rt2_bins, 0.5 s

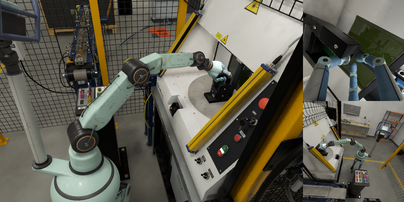R 500 -658 297, 35 -79 -50, 20 -46 86, 18, tips 0 -21 146, 13 8 144, -13 7 144. Base. Camera -564 -414 929, 75 14 -64, 20 -98 2

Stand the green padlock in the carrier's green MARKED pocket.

0 127 131 140 128 128 128 252 128 132 127 124 125 126 132 126 126 128 128 128
